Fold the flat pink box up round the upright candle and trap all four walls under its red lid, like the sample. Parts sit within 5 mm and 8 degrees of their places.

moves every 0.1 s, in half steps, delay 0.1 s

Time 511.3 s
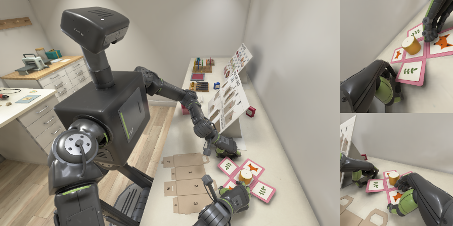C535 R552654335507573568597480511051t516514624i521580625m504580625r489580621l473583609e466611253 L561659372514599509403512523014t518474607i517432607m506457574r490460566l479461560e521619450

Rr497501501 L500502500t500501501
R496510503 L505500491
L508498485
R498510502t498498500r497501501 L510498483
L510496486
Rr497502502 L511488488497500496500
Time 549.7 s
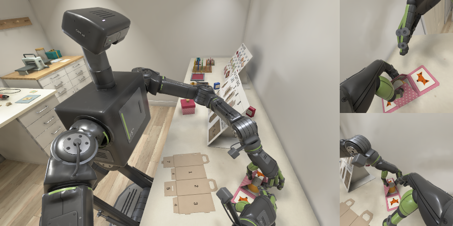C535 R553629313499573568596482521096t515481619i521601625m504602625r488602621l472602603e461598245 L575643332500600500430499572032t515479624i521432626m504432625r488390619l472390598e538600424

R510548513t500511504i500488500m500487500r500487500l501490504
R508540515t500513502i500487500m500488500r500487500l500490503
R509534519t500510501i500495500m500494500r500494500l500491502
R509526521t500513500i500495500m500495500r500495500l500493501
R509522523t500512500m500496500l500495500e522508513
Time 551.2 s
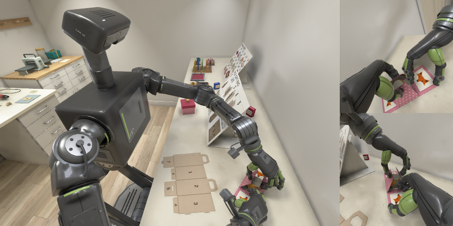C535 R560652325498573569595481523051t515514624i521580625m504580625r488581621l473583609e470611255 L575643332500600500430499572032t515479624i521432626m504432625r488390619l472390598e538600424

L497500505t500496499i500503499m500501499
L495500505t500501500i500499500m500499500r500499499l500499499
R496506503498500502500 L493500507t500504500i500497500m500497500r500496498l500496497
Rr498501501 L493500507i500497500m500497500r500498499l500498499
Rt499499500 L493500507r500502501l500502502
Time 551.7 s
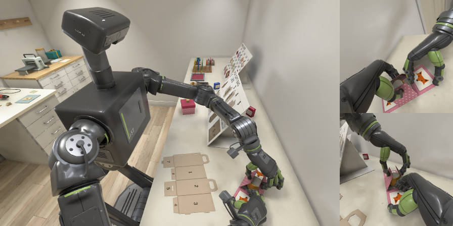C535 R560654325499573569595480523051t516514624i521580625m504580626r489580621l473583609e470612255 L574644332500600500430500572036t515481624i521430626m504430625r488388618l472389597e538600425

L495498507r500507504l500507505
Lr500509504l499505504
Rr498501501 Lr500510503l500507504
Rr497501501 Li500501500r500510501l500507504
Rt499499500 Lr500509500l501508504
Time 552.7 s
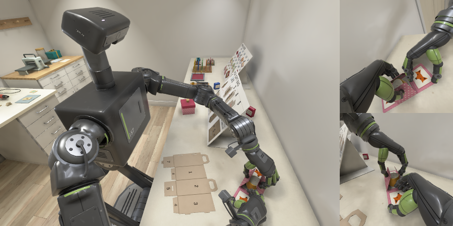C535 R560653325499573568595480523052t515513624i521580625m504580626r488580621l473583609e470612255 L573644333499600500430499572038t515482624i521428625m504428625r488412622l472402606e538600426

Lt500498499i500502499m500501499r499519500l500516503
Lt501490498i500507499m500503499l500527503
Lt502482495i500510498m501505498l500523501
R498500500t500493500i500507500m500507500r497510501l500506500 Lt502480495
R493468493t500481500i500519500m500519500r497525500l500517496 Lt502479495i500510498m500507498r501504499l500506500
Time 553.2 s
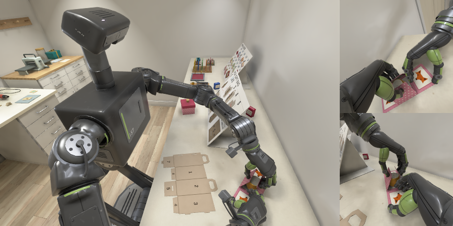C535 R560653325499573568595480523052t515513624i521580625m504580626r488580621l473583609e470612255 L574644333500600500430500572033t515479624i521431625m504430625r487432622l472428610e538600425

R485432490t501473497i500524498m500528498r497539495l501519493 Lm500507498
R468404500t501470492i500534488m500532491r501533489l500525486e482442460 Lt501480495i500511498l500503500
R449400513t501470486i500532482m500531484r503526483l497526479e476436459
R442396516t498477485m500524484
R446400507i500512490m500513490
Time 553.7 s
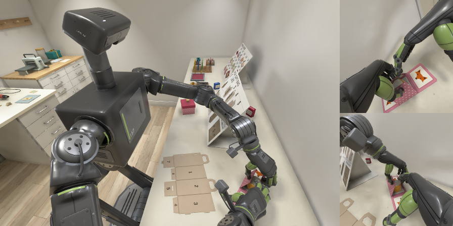C535 R554637324498573568596481523096t516478618i521618616m504617618r486622613l472612597e466601248 L574644333500600500430500572032t516478624i521431625m504431625r488433622l472434609e538600425

R467408478t500494494m500506496r500503497l499505494
R489418449t501498497m500502499l499503496
R509438434502500500500i500501500
R518458437
R511478464
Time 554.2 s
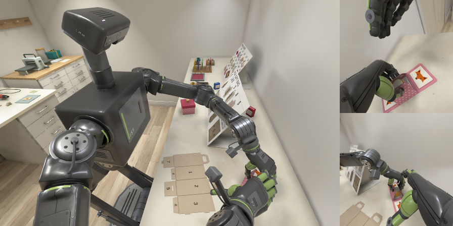C535 R547614316499573568596481522096t515464606i521630607m504630608r487630605l470623586e458591242 L574644333500600500430500572032t516478624i521431625m504431625r488433622l472434609e538600425

R503492490
hold
hold
L498464502
L498430502
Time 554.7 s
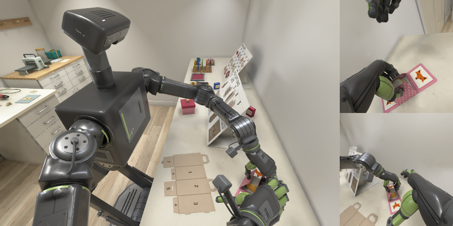C535 R549612311498573568596481523096t515464606i521630607m504630608r487631605l470623586e458590241 L574643333499600500430499572032t516478624i521431625m504431625r488433622l472434609e538600425

L500410500
L498412500e513454492
L498412500t499480495i499511497e511452494
L498416502e509454495
L498418502
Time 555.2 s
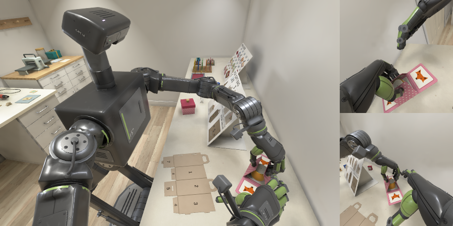C535 R548612311498573568596481523096t515464606i521630607m504630608r487631605l470623586e457590241 L574621333500600500430500572032t516478624i521431625m504431625r488433622l472434609e541590424

L498426502
L498454502
L500480502
hold
hold
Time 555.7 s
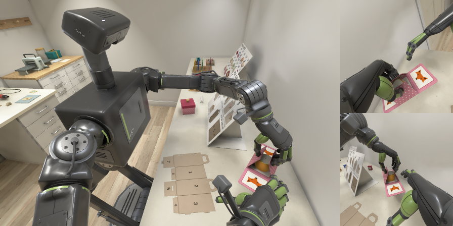C535 R548612311498573568596481523096t515464606i521630607m504630608r487631605l470623586e457590241 L574609333500600501430499571032t516478624i521431625m504431625r488433622l472434609e542582423

B500501500
B503509502
B508523505
B512537507
B515547509
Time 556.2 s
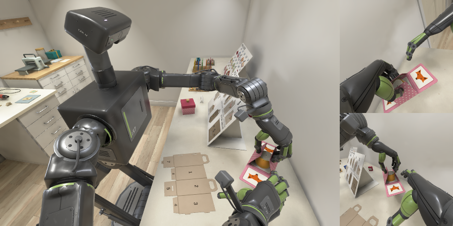C535 R552612316498572569595481523096t515464606i521630607m504630608r487631605l470623586e461590245 L577608338500600501430499571032t516478624i521431625m504431625r488433622l472434609e544582427

B517552510
B516548510
B512539508
B507523505
B503508502
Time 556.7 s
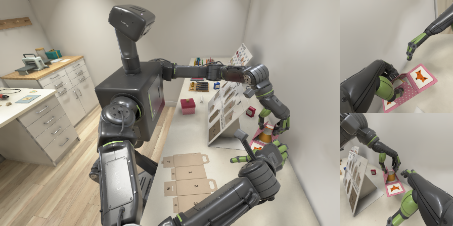C535 R568612345495573568595482527096t515464606i521630607m504630608r487631605l470623586e478590268 L593609367499600500427499568032t516478624i521431625m504431625r488433622l472434609e555582453

hold
hold
hold
hold
hold
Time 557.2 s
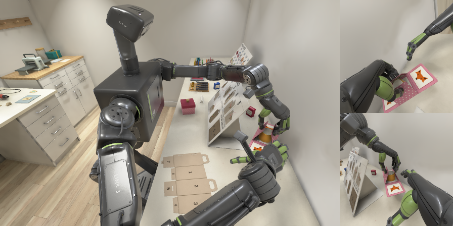C535 R567612343495573569594481527096t515464606i521630607m504630608r487631605l470623586e480590270 L592609365500600501427499568032t516478624i521431625m504431625r488433622l472434609e556582455

hold
hold
hold
hold
R500520488511496509500 L470506484500512500500
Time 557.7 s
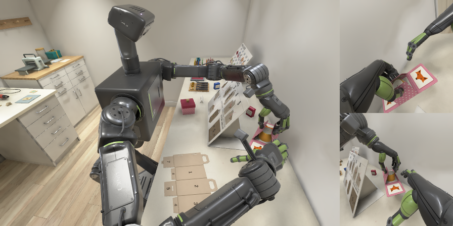C535 R568612344495573568594481527096t515464606i521630607m504630608r487631605l470623586e480590270 L592609366500600501427499568032t516478624i521431625m504431625r488433622l472434609e556582455

R502542473522494515500 L443514465500524500500
R501556464529492518500 L429520455500528500500
R501556462529492520500 L429518455500528500500
R501556464529492522500 L428518457498528500500
R501556466529492520500 L428518459498528500500
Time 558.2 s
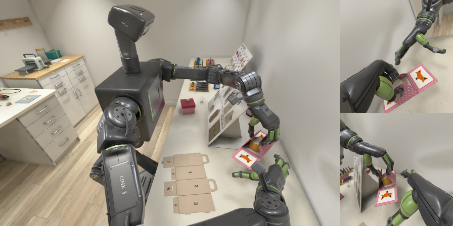C535 R568624335481554582595489529096t515464606i521630607m504630608r487631605l470623586e480599273 L577613356500600501443499582032t515478624i521431625m504431625r488433622l472434609e556585451

R502556467529492520500 L432518461498526500500
R502556467529492520500 L432518457500528500500
R498554474527492519500 L434518459500526500500
R494550487523494517500 L443514465498522500500
R486538516514496512500e509542533 L463506481498514500500
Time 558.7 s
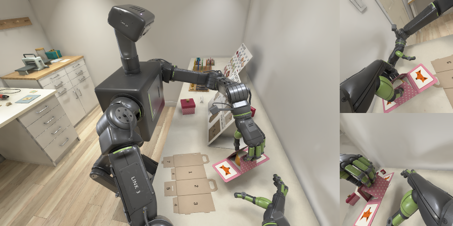C535 R568638327467526591594498535096t515464606i521630607m504630608r487631605l470623586e488610281 L559619345500600500466500594032t515478624i521431625m504431625r488433622l472434609e555590443

R481520541505498505500e486538518
R485508536 Le502492498
L499496504500500500500
hold
hold
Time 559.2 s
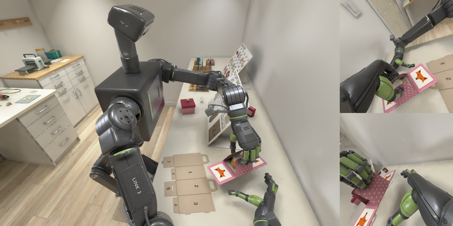C535 R565642333465521591593500536096t515464606i521630607m504630608r487631605l470623586e487617285 L556620343500600500470500595032t515478624i521431625m504431625r488433622l472434609e554590441

R487494522 Lt500479494i500512496
R477490541498498502500 L498498502498500498500t500478494i500513497r500503499
R476492548498498500500 L497498505497500496500t500475493i500515496m500508498l500502500
R482492543498500498500
R488490530 L498498502498500498500
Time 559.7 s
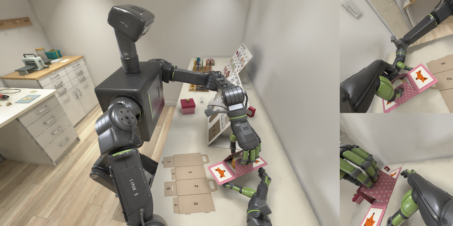C535 R561641340464522591593501537096t515464606i521630607m504630608r487631605l470623586e483618284 L556620343501600499470501595031t515478624i521432625m504432625r487433622l472435609e554590442

R494486515498500498500t500501501i500498501r500499501l500501498 L498502502498500498500
R497486506494500497500i500499501m500499501 L498508502497500496500
R498486502491500495500t500502502i500498501r500497503l500500501 L496514503
R500488502489500493500t500504503i500497502m500498501 L497520505
R500490500487500494500t501510507i500493504m500496501r500495504l501498503 L499526504
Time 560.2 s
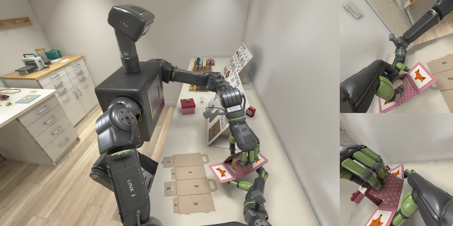C535 R561639343465527590593500536096t514465607i520629608m504630609r487629606l470622587e481617282 L556622343503600497470503595031t515479624i521432625m504432625r487434622l472436609e554592443

R502494498485500494500t502516510i500490505m500494502r500496503 L500530502
R501498496483500492500 L498530502
R501504496481500493500t501510506i501494503m500496502r500498502l500498502 L498530502
R501508496481500493500t500505503i501496503m500498502r500498502 L498530502
R499510496481500493500t499503502i501496503m500498502r500498502 L498528502t501474493i499513496r500501500
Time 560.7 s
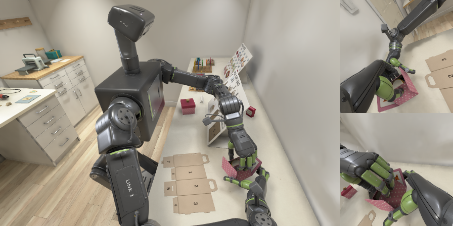C535 R561640341467542585593500536096t515481617i520618613m504623611r487624610l471618592e481613280 L556630343503600498470503595031t515479624i521432625m504432625r487434621l472436609e553596444

R499514496483500492500t499503501i500496503m500498502r500497502l501500500 L498526502
R499516496485500494500t501508503m500497502r500497502l500499501 L498524502
R500516498485500494500t501510504i500496503m500496503r500496503l500498502 L498522502
R500514500483500494500t501510504i500495503m500495504r500496503l500497503 L498520502
R500512500483500492500t501508502i500495503m500495503r500496503l500497503 L498518502
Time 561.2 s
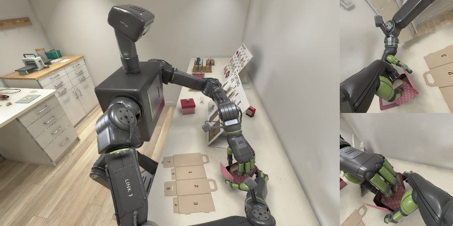C535 R562645340470556577593500536096t515490622i520613617m504619615r487619614l472616594e481611279 L556638343503600497470503595031t515478624i521432625m504432625r487433622l472436609e552601444

R500510498485500494500t501506501i500495503m500495503r500496503l500496503 L498516502
R500508498487500494500t501505500i500495502m500496502r500496502 L500514502
R500508500487500496500t501505501i500495502m500496502r500496502l500497502e503488495 L500512502
R500506502490500497500t500506501i501495502m500496502r500496502l500497502 L498508502
R498504502494500497500t500506501m500497502r500497502l500497502 L498506502
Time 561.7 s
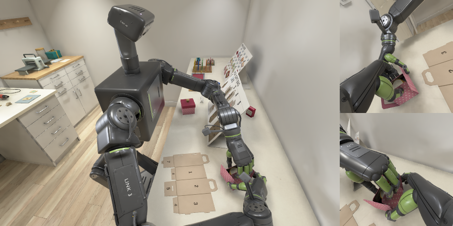C535 R562649339473567569593500536095t516499623i520605621m504612619r487613618l472611598e481609278 L556642343503600497470503595031t515478624i521432625m504432625r487433622l472436609e551603445

R498504502495500497500t499506500i500497502m500497502r500497502l500497502 L498506502
R498504502t500512502i500490505m500491505r500491503l500493505
Rt500511503m500491505 L496502503
R498500502
Rt500514502i500493502m500494502r500495500l500495503
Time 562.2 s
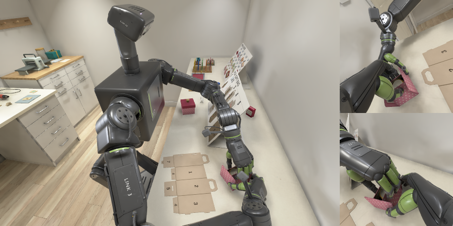C535 R562650338474569567593499536083t515503626i520599626m504602625r488604622l472603603e480609277 L556643343503600497470503595031t515478624i520431625m503432626r487433622l472436609e550604445

hold
Rt501520500i500487501m500492500r500492500l500494503
Rt500519500i500486502
hold
Rt500519500i500491501
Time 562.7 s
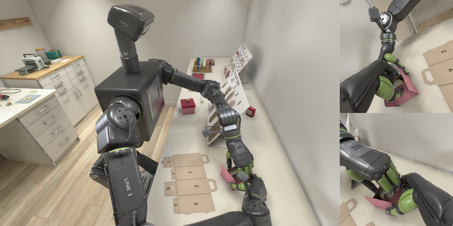C535 R562650338474569567593500536078t516504626i521597626m504596626r488595622l472596607e480609277 L556643344503600498470503595031t515478624i520431625m503432626r487433622l472436609e550604445

hold
Lt501481495i500511497m501506498
Lt500494499i500504499m500502499r500501500
Lt500501500i500499500m500499500r500499500l500499500
Lt500503500i500497500m500497500r500496500l500496500
Lt500505500i500495500m500495500r500494500l500494500
Lt500511500i500487500m500486500r500488500l500484500
Li500489500m500489500r500488500l500486500
Lt500505500i500494500m500493500l501489500
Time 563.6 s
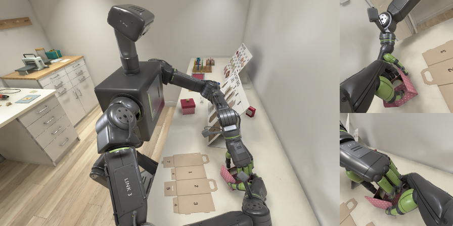C535 R562650338474569567593500537077t516505626i521597625m504597626r488594622l472596607e481609277 L556644343503600497470503595049t515486625i520422625m503422626r487424622l472425610e550604445

Lt500499500l500494500
Rt500518500i499492502m500495501 Lt500498500
Lm501501500
Li501500500
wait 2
L498470502
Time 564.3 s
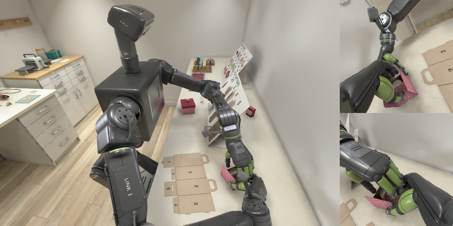C535 R562650338474569567593500536078t516505626i520598625m504597626r488594622l472596607e481609277 L556644343503600497470503595054t515488624i521419625m504419626r487418622l472416609e550604445

L498440502t500496500i500504500m500504500r500504500l500504500
L499426508500498498500t500494500i500503500m500502500
L500424516499496494500t500496500i500504500m500503500e517454506
L505416536500494488500t501492499i500504500m500503499e517450522
Rt499517500i500491501 L507408552500492482500t500501500i500501500m500501500e515450534
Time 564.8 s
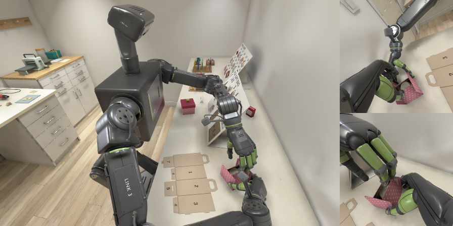C535 R562650338474569567593500536078t516505626i520598625m504597626r488594622l472596607e481609277 L557628346506600497468505595046t515483625i521422625m504422626r487422622l472420609e553597445

L508402559499490480500t500501500
L506404562501490480500
Rt499519499i500491501m501492500r500498500l500498501 L508404559501490480500
L508408559501492480500
L511410563502490482500
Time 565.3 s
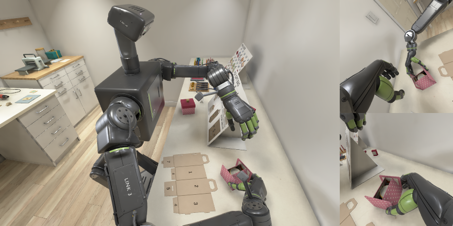C535 R562650338474569567593500536077t516505626i520597625m504596626r488593622l472595607e481609277 L560603361525597498461512591045t515483624i521423625m504422626r487422622l472420609e556583455

L515412569500490484500
L520422574500490486500
L527428581500488488500e489462564
L534440586499488492500e482470573
L541450591497488494500
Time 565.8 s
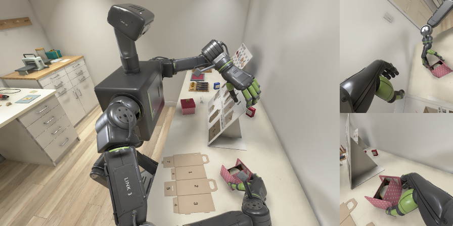C535 R562650338474569567593500536077t515505626i520596625m505596626r488593622l472594608e481608277 L567581380538592501454518587045t515483624i521423625m504422626r487422622l472420609e555571469

L545464595498488498500
L549472596498488500500
L554486598497490505500
L556494597495490507500
L556498597495488509500
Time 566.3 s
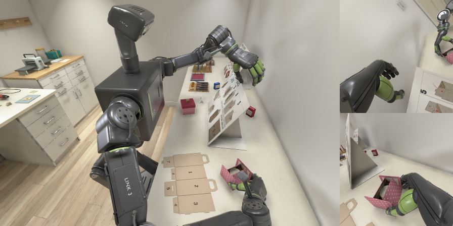C535 R562650339474569567593500536077t516505626i520596625m505596626r488593622l472594608e480609277 L580574406537593502445520581045t515483624i521423625m504422626r487422622l472420609e547570490

L556500597497488508500
L557502595497490508500
L558504597495490509500
L555504595495490511500e470504534
L555502595495490511500e475496528
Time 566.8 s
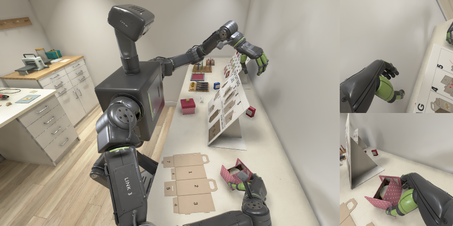C535 R562650339474569567593500536077t515505626i520596625m505596626r488593622l472594608e480609277 L596576431528596501436518575045t515483624i521423625m504422626r487422622l472420609e537574504

L557502595497490508500e484498516
R498498500500500500500 L557504595497488508500
L556504597495488509500
L553508596495488509500
L547516597497488508500
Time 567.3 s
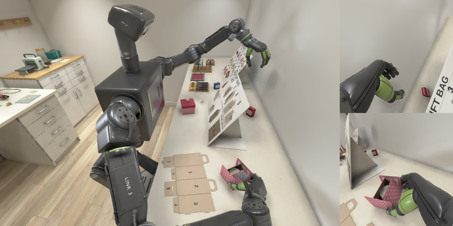C535 R562650339474569567593500536077t515505626i520596625m505596626r488593622l472594608e481609277 L612577457519598500427514567045t515483624i521423625m504422626r487422622l472420609e533574508

L541524597497488508500
L531534595497488508500
L521546594499488508500
L510556591499488508500
L502566587499488506500
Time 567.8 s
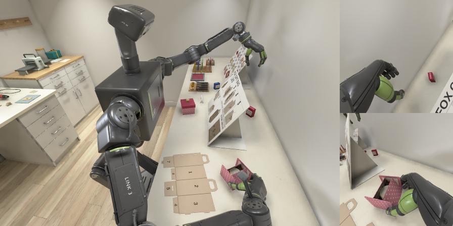C535 R562650339474569567593500536077t515505626i520596625m505596626r488593622l472594608e481609277 L621587483510599498419509558045t515483624i521423625m504422626r487422622l472420609e533575509

L492572578501488504500e473518524
L483576571501488506500e467514527
L475580566503488506500
L472582562503488504500
L472584560501490504500
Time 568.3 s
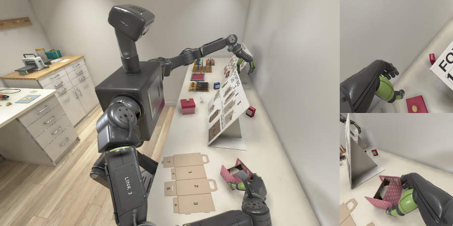C535 R562650339474569567593500536077t515505626i520596625m505596626r488593622l472594608e480609277 L618608503504600499413504549045t515483624i521423625m504422626r487422622l472420609e525579515

L472584558501490504500
Rt501520499i500491501m499492500r500499500 L472584558503490504500
L473582554503490504500
L481580535
L488570516500496502500
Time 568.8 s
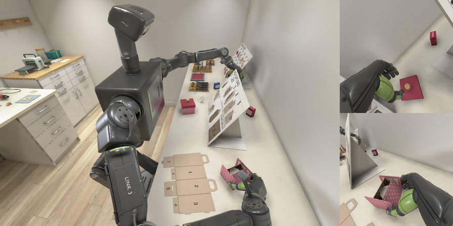C535 R562650339474569567593500536076t515505625i520596625m504596626r488592622l472594608e481609277 L611632518501600500409500541045t515483624i521423625m504422626r487422622l472420609e516584520

L494542503
hold
hold
hold
hold
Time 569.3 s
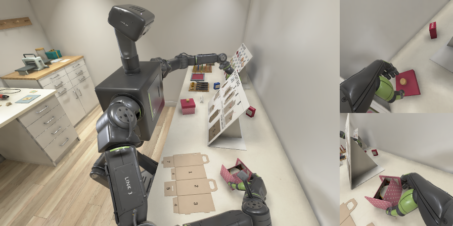C535 R562650339474569567593500536076t515505625i520596625m504596626r488592622l472594608e481609277 L610640519500600500409500540045t515483624i521423625m504422626r487422622l472420609e515587520

hold
hold
L499494496
hold
L497496496
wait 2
L503516495
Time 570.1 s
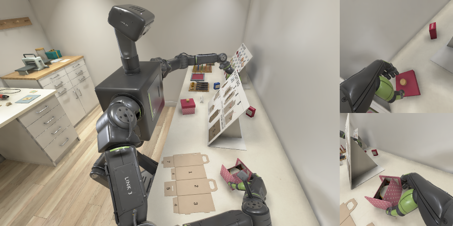C535 R562650339474569567593500536076t515505625i520596625m504596626r488592622l472594608e481609277 L610640519500600500409500540045t515483624i521423625m504422626r487422622l472420609e515587520

L509536493t500495500i500505500m500505500r500505500l500504500
L509540493t500496500i500502500m500502500l500505500
L507532495t500496500i500504500m500504500l500503500
L503526495t500496499i500503499m500502499l500502500
L500520498t500501500i500501500m500501500
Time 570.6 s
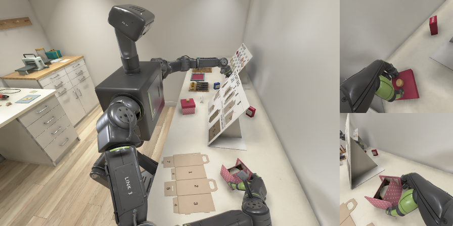C535 R562650339474569567593500536076t515505625i520596625m504596626r488592622l472594608e481609277 L613648518500600500409500541038t515479624i521426625m504426626r487426622l472424609e518591518

L498510498t500495499i500503499m500502499
Lt500501500i500499500m499500500
Lt500495500i500502500m500502500
Li500504501m500505501r500507500l500505500
Lt500490500i500510500m500512500r500513500l500511500
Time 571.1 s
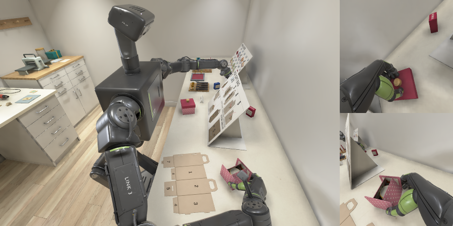C535 R562650339474569567593500536076t515505625i520596625m504596626r488592622l472594608e481609277 L613651518500600500409500540032t515476624i521429625m504428625r487427622l472425609e518592517

Lt500490500i500511500m500512500r500513500l500512500
Lt500498500i500501500m500501499r500505499l500506500
Lt500495498i499502499m500499499r500502499l500503500
Lt501489496i499504498m500501498
Lt501488496i499507498
